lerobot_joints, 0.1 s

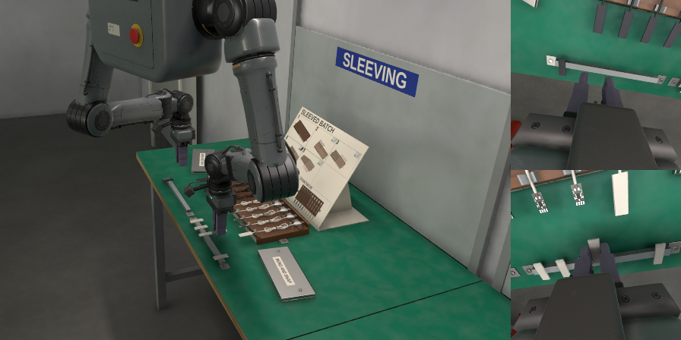R joints -4 23 -61 100 -32 -75 115, 159 -43 41, 0 0 -100, -34 -94 0, 15. L joints -26 -6 13 115 -13 -89 -21, 272 288 116, 0 0 -100, -34 -94 0, 23. Torso joints 639. Base. Camera -681 -1003 809, 65 64 -41, 71 -70 4
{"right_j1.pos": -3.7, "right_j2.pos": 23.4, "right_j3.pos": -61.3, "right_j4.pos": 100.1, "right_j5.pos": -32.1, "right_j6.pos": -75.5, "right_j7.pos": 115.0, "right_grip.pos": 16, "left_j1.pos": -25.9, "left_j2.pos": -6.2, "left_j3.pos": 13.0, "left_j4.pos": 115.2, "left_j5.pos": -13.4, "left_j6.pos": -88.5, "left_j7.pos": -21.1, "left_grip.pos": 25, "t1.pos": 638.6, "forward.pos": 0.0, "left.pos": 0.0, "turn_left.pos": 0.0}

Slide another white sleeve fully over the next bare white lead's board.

{"right_j1.pos": -3.5, "right_j2.pos": 21.7, "right_j3.pos": -56.8, "right_j4.pos": 98.3, "right_j5.pos": -36.3, "right_j6.pos": -75.4, "right_j7.pos": 114.5, "right_grip.pos": 0, "left_j1.pos": -25.9, "left_j2.pos": -6.2, "left_j3.pos": 12.9, "left_j4.pos": 115.3, "left_j5.pos": -13.4, "left_j6.pos": -88.6, "left_j7.pos": -21.0, "left_grip.pos": 25, "t1.pos": 638.7, "forward.pos": -0.1, "left.pos": 0.0, "turn_left.pos": 0.0}
